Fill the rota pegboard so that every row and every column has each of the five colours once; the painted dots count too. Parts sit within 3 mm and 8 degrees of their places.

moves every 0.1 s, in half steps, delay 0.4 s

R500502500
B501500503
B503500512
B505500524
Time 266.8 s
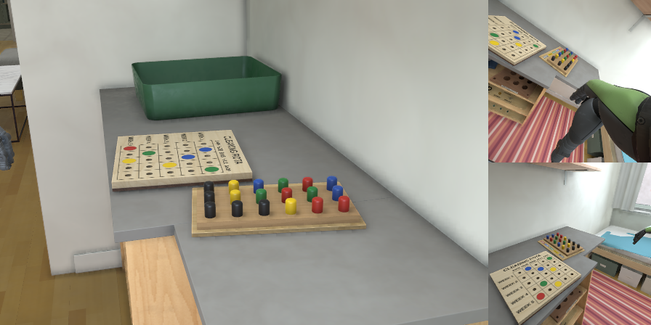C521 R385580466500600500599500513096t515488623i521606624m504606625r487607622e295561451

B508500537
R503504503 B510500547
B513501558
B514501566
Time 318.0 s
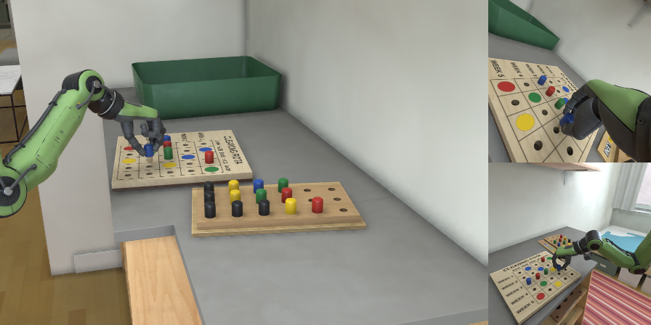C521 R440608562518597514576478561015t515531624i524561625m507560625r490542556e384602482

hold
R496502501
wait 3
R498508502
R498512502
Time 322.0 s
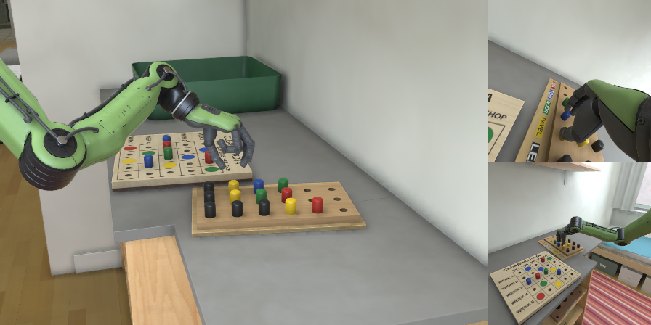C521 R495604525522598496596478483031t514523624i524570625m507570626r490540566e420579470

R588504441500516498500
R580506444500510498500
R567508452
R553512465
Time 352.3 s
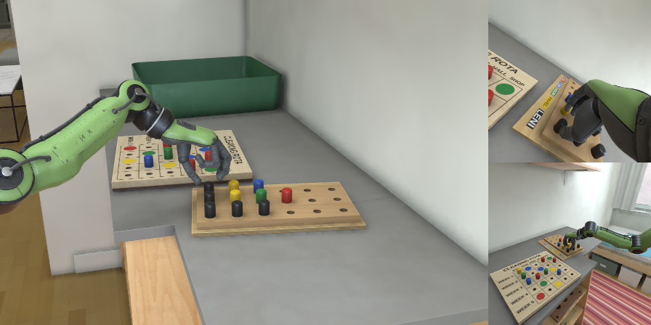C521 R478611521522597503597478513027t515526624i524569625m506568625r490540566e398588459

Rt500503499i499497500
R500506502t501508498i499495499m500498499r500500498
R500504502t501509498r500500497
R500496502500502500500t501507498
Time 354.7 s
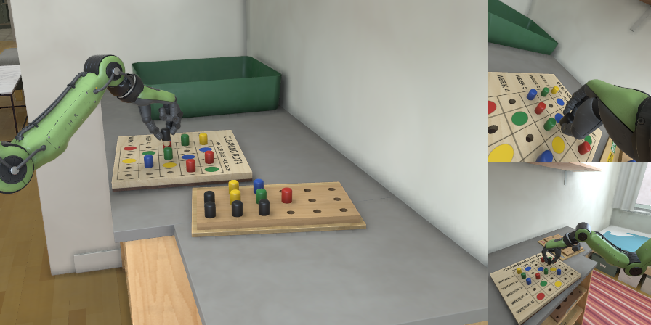C521 R446601576517597515571478567015t515531624i523561625m506562624r490543556e381595503

R475532542500488500500
R484530523
R493524512
R498516504
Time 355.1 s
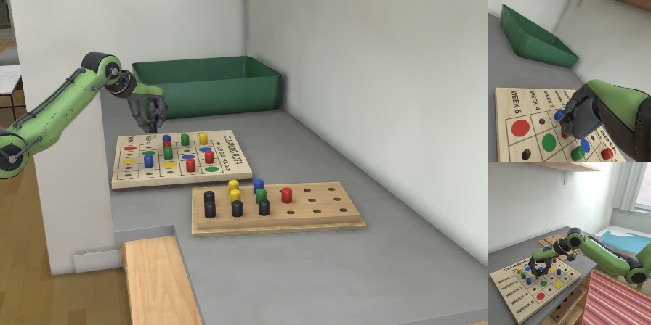C521 R436603593514597518558478578015t515531624i523561625m506562624r490543556e374592514

hold
hold
R500502500500500500500
hold
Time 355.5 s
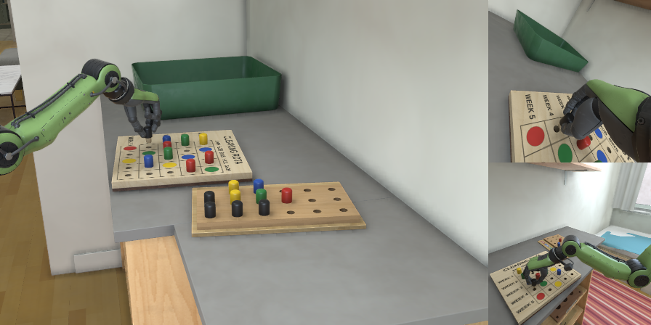C521 R434608598513597518555478581015t515531624i523561625m506562624r490543556e373592515

R498506498
R498510498
R498514500
R500514500
R500514500
R502514500
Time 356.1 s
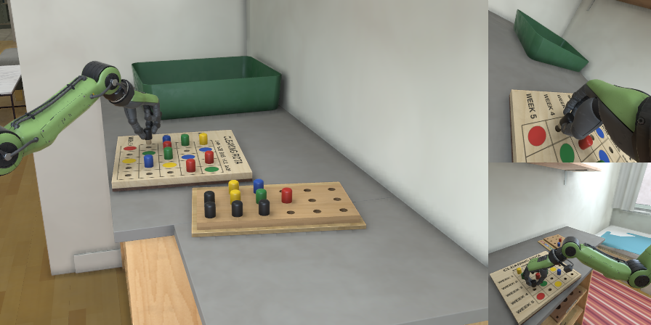C521 R433609597513597518555478581015t515531624i523561625m506562624r490543556e372593514

hold
hold
hold
R500508500
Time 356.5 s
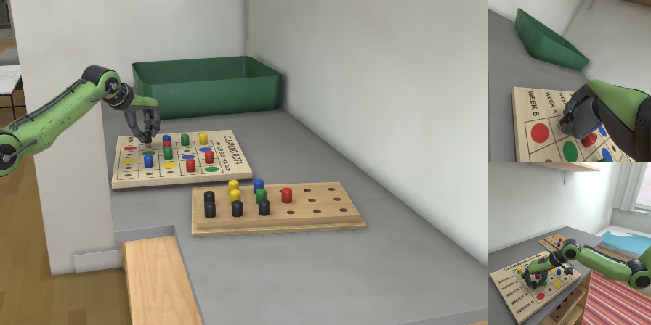C521 R433612598513597518555478581015t515531624i523561625m506562624r490543556e372593514

R500514500t500505499i500497500m500499500
R500516500498500502500t500502500i500499500
R500512500t500499500i500501500m500501500
R502506500500500500500t500498500i500502500m500502500
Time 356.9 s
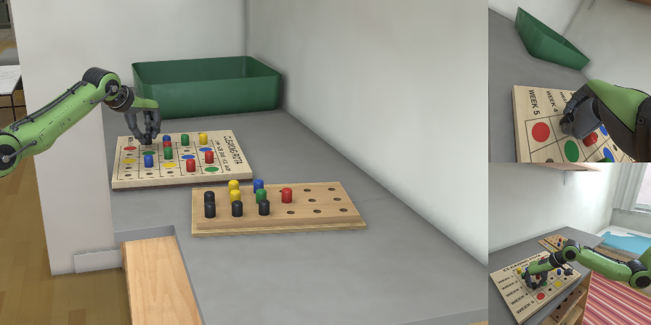C521 R433612598513597518555478581015t515531624i523561625m506562624r490543556e372593514

R500502500t500497500i500503500m500504500
R500490500t500495500i500504500m500505500
R502476498t501495500i500506500m500505500r500498504
R511460487500504500500r500497506
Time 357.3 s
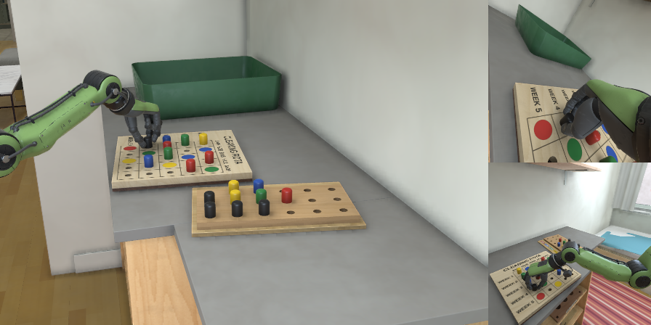C521 R433614598512598518555479581018t514530624i524563625m506563625r490543556e372593514

R522454470500508500500r500498507
R542462445500518500500t500499500r500499506
R558480422500526500500
R569494409500530500500r500500502
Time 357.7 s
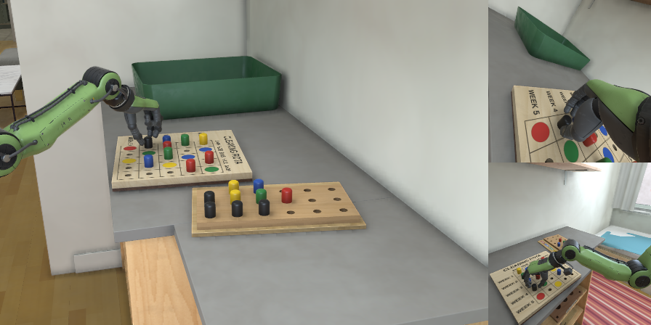C521 R435608596513598518556478580030t515524624i524569626m506569625r490540561e373593514

R571500407500530500500
R569502409500532500500
R569502409500532500500
R571502407500532500500
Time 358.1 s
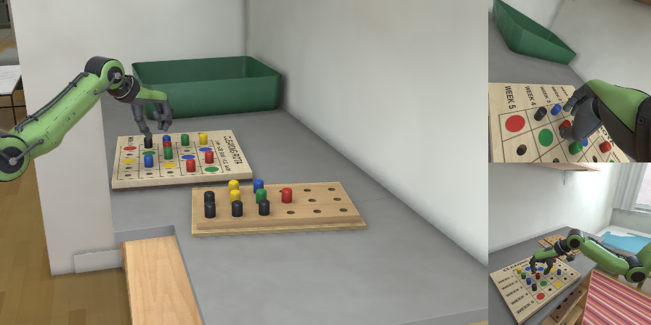C521 R445604582515598516568478570031t515524625i524569626m506570625r490540565e380594505

R571502407500532498500
R569502409498532500500
R569502409498534500500
R571500409500534500500
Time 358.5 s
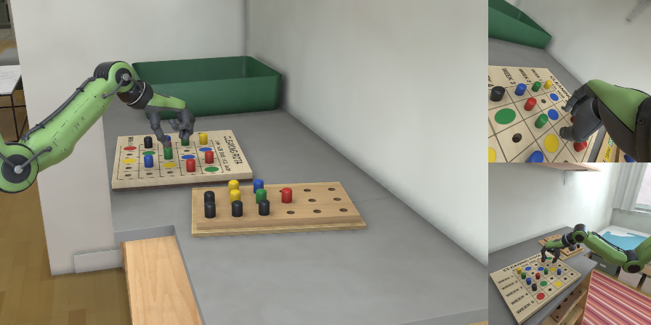C521 R459604563518598512582478553031t515524625i524569626m506570625r490540566e389594491

R569502409500534498500
R566504413500532498500
R562506418498530500500
R551510431498524500500
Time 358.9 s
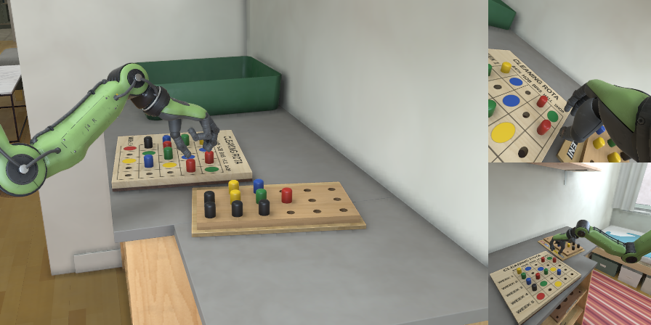C521 R474604544520598508592478532031t515524625i524569626m506570625r490540566e398590479

R540512447498518498500
R525516466500510498500
R515516481500506500500
R507512492
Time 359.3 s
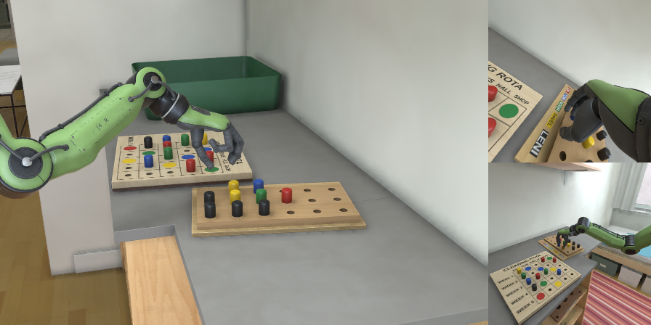C521 R487605526522598502597478511031t515524625i524569626m506570625r490540566e404585470

hold
hold
hold
hold
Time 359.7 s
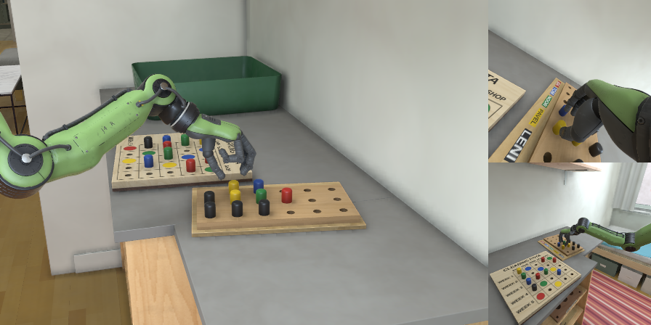C521 R490607522522598502597478507031t515524625i524569626m506570625r490540566e405584467

hold
R498504506
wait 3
R500518502500498500500
R502532502500496500500t500505500i500495500m500497501
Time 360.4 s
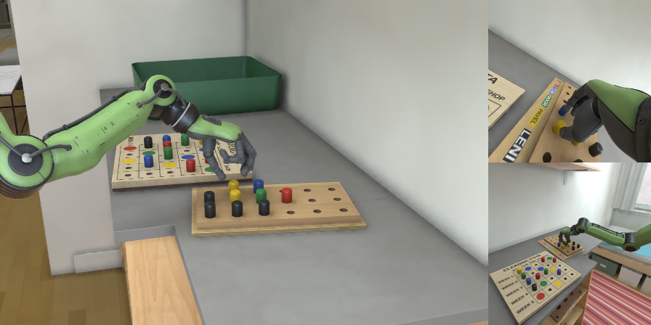C521 R490607522522598502597478508031t515524625i524569626m506570625r490540566e405584467

R500540502500494500500t500506500i500494500m500496501
R500534504i500494500m500496500
R500524502t500505500i500495500m500494500
R500514502500498500500t500502499i500498499m500498499
Rt500506498i499497499m500497499r500500499
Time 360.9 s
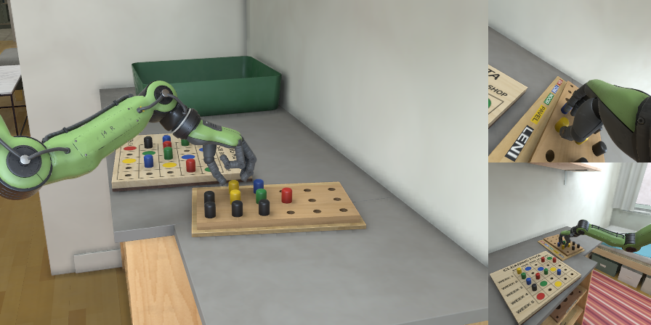C521 R490612522522598502597478510024t515527625i524566626m506567626r490540566e404585467

Rt501509497i499495498m500497498r500500497
hold
R500502504m500496499r500500497
R500494504500502500500r500500497
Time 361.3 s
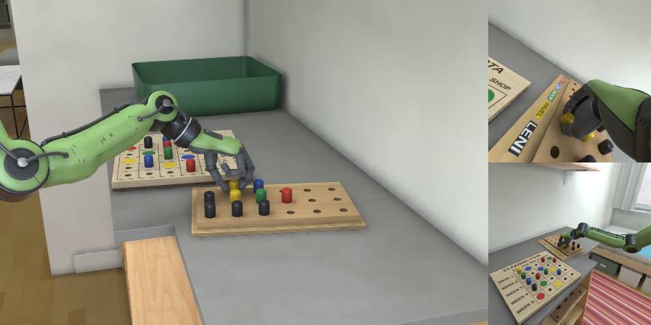C521 R490615522522597502597478511016t515531624i524562625m506563625r490540565e403586466

R500482504i499495499
R500462504500506500500t501508498r500500497
R495448510
R483446537500496500500t501509498r500501497
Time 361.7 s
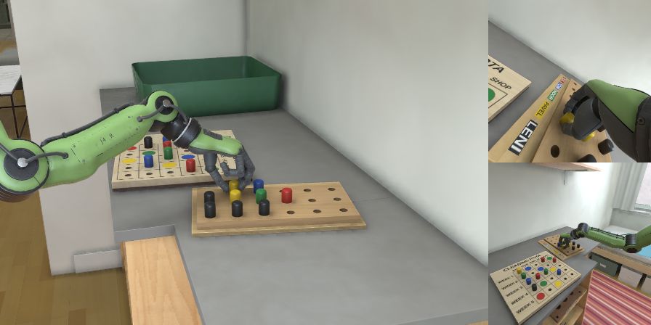C521 R490614522522598502597478511015t515532624i524562625m506562625r490540562e403586467

R469456568500484500500
R457472591500474500500
R453488603500468500500i499494499m500496499r500501499
R450498607500466500500
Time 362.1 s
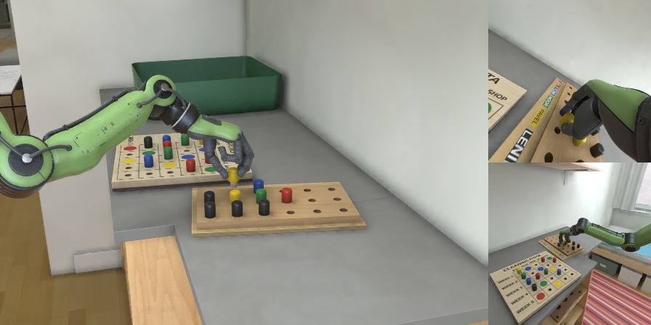C521 R488603527522598503597478511015t515532624i524562625m506562625r490541558e406584469

R450502609500466500500
R450504609500466500500i499495498r500501499
R448504611500468500500
R448504611502468500500
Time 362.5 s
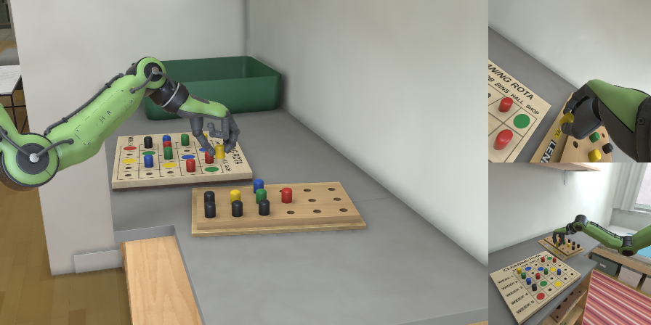C521 R480600544521598506593478530015t515532624i524561626m506562625r490542557e402587482

R450504609502470500500
R452510603500472500500
R455516595500474500500
R462528576500480500500
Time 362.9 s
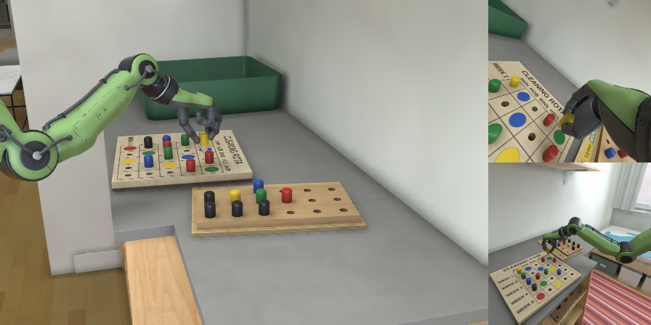C521 R470600567519598511583478550015t515532624i524561625m506562625r490543556e396588497

R474534556502486500500
R486532531502492500500t501510497m499496498
R493526516
R496516504500498500500
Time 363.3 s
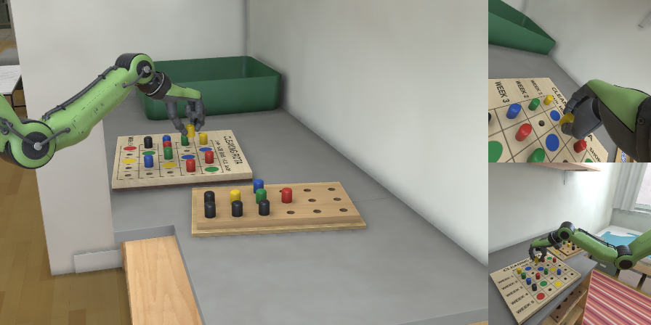C521 R460604587516598515572478566015t515532624i524561625m506562625r490543556e391587510

R498508502
hold
hold
R500502500
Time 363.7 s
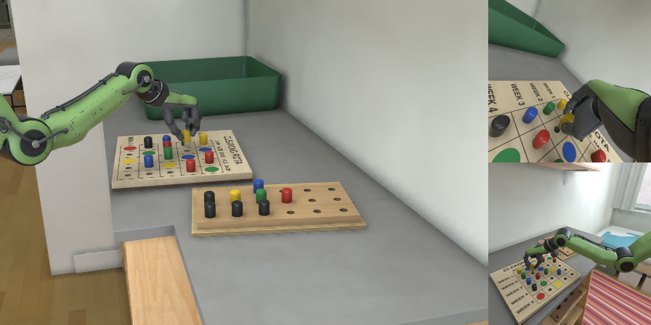C521 R459608590516598515570478568015t515532624i524561625m506562625r490543556e389587512

hold
hold
R500502498
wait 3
R500506502
R498510502
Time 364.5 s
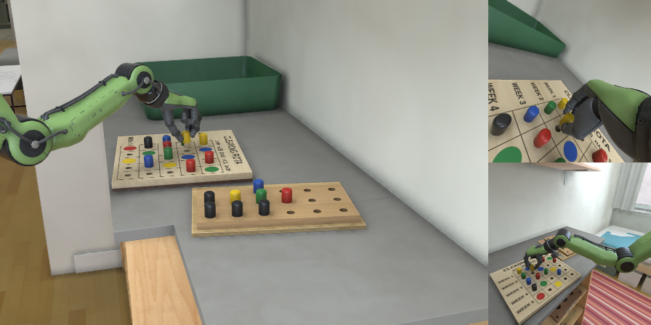C521 R459608590516597515570478568015t515532624i524561625m506562625r490543556e389587511

R498514502
R498514500
R500514500
R500514500t500509497i499494498
hold
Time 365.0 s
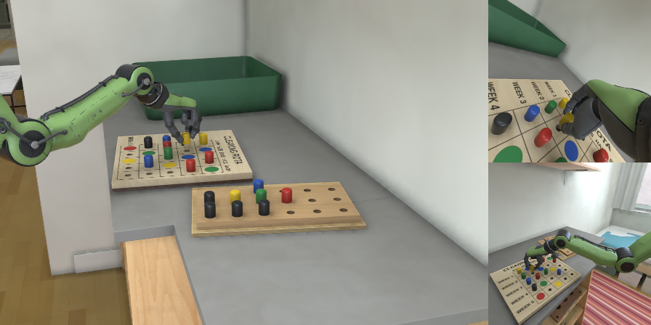C521 R459610590516597515570478568015t515532624i524561625m506562625r490543556e389587511

R500506500
hold
hold
R500508500
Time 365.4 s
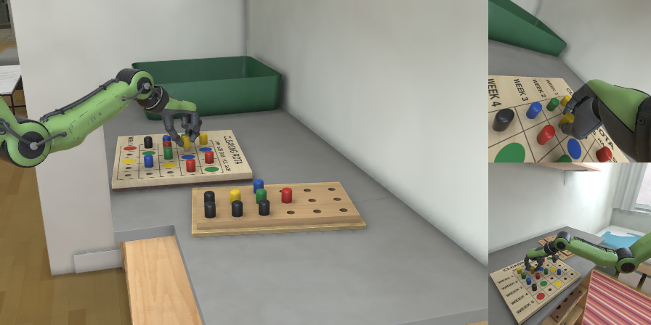C521 R459612590516598515570478568015t515531624i524561625m506562625r490543556e388588511

R500514500t501507498i500496499m500498499
R500516500t500502500i500499500m500499500
R500512500t500499500i500501500m500501500
Rt500498500i499502500m500502500
R500502500t500497500i500503500m500503500
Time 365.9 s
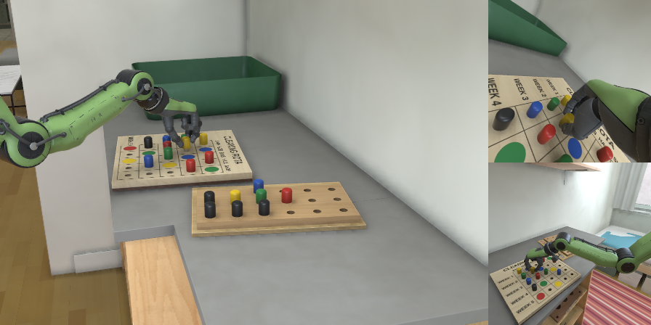C521 R459613590516597515570478568015t514531624i524561625m506562625r490543556e388588511

R500490500t500496500i500504500m500504500
R500476498t500495500i500507500m500505500r500498504
R503458484500504500500t501496500r500497506
R509452463500508500500m501503500r500497507
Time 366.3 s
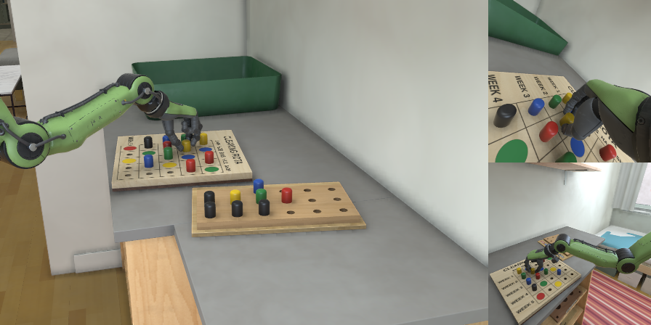C521 R459614590516597516570478568019t514530624i524563625m506564625r490543556e388588511

R517464429500516500500i500501500r500499506
R523482403500524500500r500501504
R526494390500528500500
R526498388500528500500
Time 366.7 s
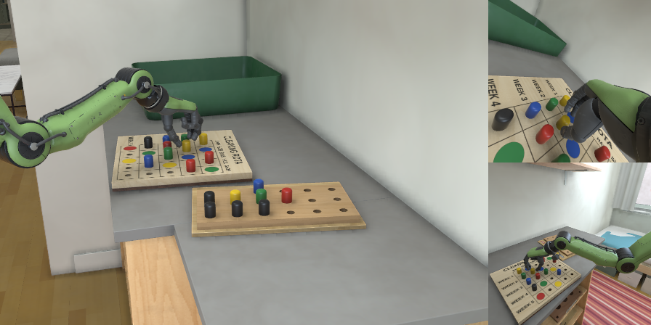C521 R459608588516597515571478566030t515525624i524570625m506569625r490540560e389588509

R526502386500530500500r500500501
R526502388498530500500
R528502388498532500500
R528502388500534500500
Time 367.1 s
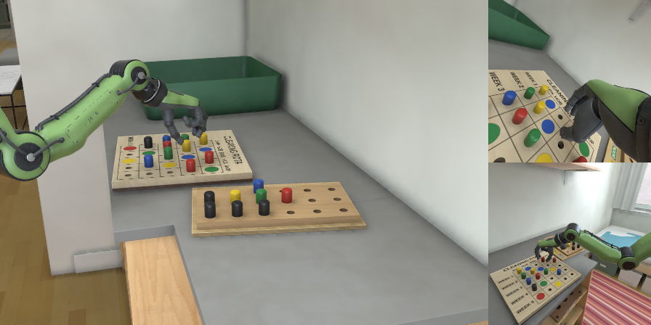C521 R464604568519597513581477554031t515524624i524570625m507570625r490540565e392592493

R528504388500536500500
R526504388498536500500
R526504394498536500500
R523506403500536500500
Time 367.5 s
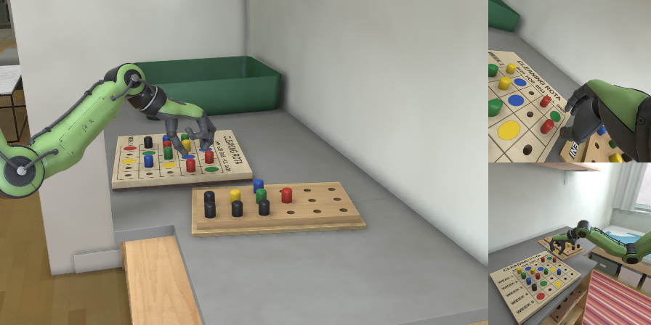C521 R470604544521597508591478534031t515524624i524570625m507570625r490540566e396591474

R520510419500532500500
R515514437498524500500
R511518459498514500500
R506518478
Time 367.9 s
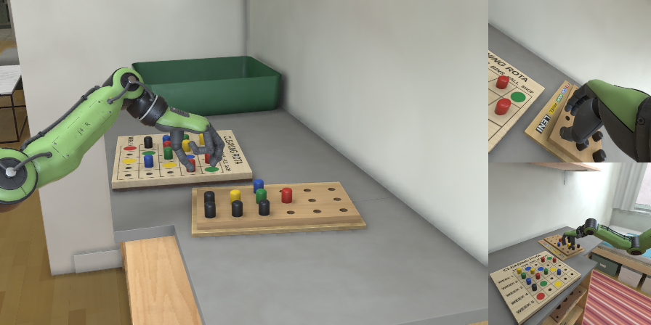C521 R475604521522597502597477510031t515524624i524570625m507570625r490540566e400586457

R503514492500502500500
hold
hold
hold
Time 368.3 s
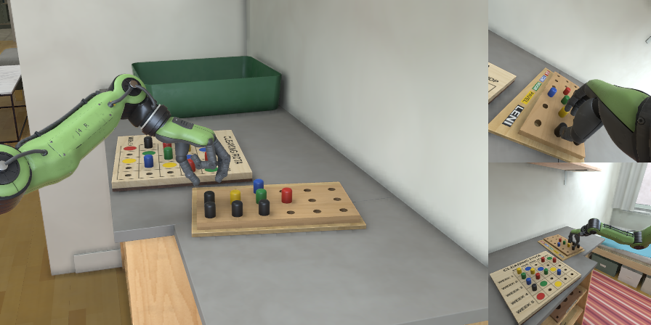C521 R478607509522597499597478496031t515524624i524570625m507570625r490540566e401583450

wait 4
R498518504500496500500
R498532504500494500500t500503500i500496500m500497500
R500540504500492500500t500509500i500495500m500496500
R500536504500492500500t500504500i500495500m500496500
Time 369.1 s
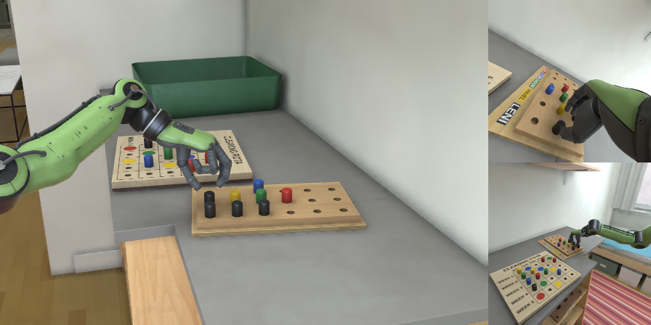C521 R478607508523597499597477495031t515524624i524570625m507570625r490540566e401583450

R498526504t500503500i500495500m500496500
R498516504500498500500t500502500i500495500m500496500
Rt500498500m500496500
Rt500501500i500499500m499500500
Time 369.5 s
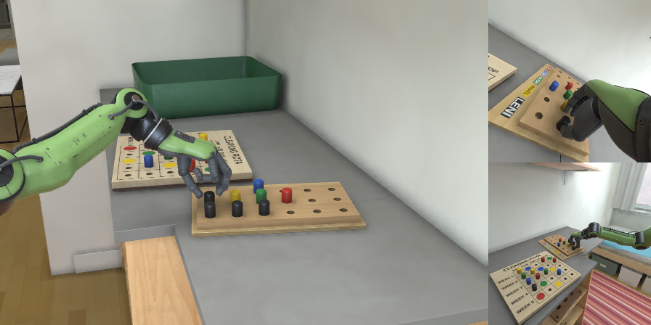C521 R478613508522597500597478500021t515530624i524565625m507566625r490540566e399584449

Rt501506499i499498499m500499499r500500498
R500504502t501511497i499496498m500497498r500500497
R500496502500502500500
R498484504500504500500t501510498i499494499m500496499r500500497
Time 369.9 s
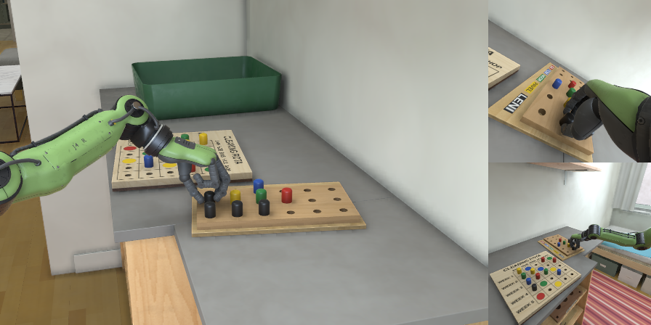C521 R478615508522597500597478501018t515529624i524562626m506563625r490540566e399585449

R498464506500508500500t501509498r500500497
R495450510500510500500
R480448531500500500500m500495499r500500497
R462456553500486500500
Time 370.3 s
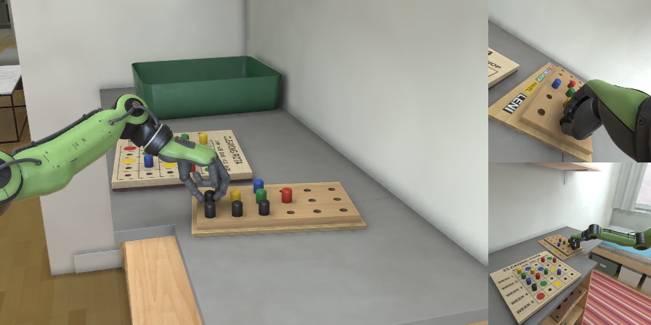C521 R478612508522597500597478499015t515532624i523562625m506562624r490540562e399584449

R447472572500474500500
R438486584500466500500t501510497i500494498r500501498
R435498592500460500500
R435504592500460500500
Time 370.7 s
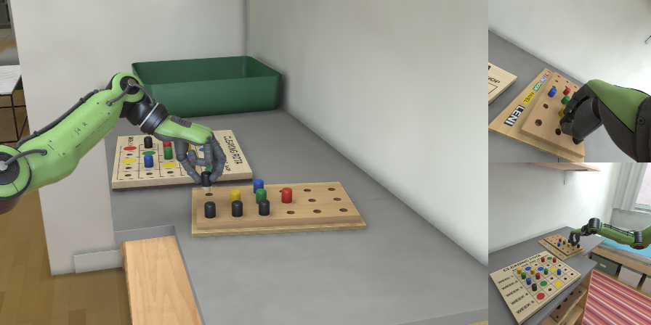C521 R475603513522597500597478500015t515532624i523562626m507562625r490540559e401584453

R433504593500462500500r500501498
R433504593500462500500
R431504595500462500500
R431506595500462500500
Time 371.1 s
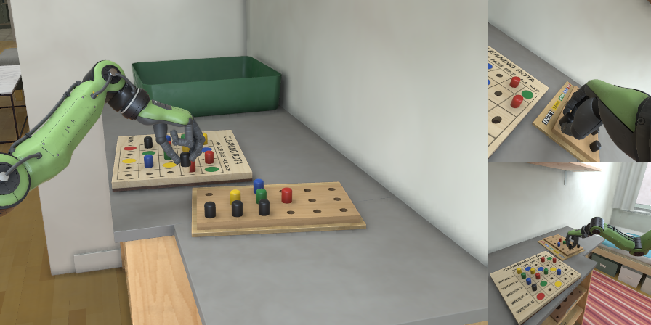C521 R462600531522597506594477526015t515532624i524561625m507562625r490541557e395592463

R431504597500464500500
R431504595500464502500
R431504595500466502500
R433504593502466500500
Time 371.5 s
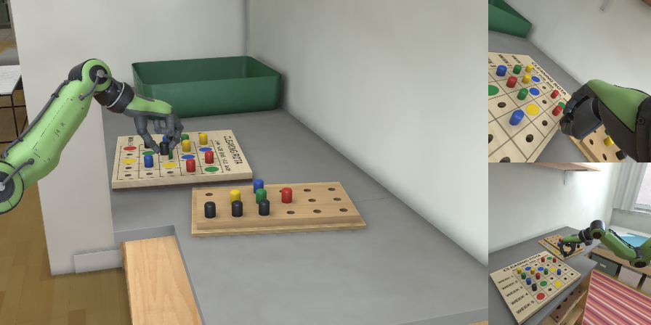C521 R448600550520597511584478550015t515532624i524561625m507562625r490542556e385598478

R436510588502468500500
R442516580500472500500
R453528563500478500500
R464534548500484500500
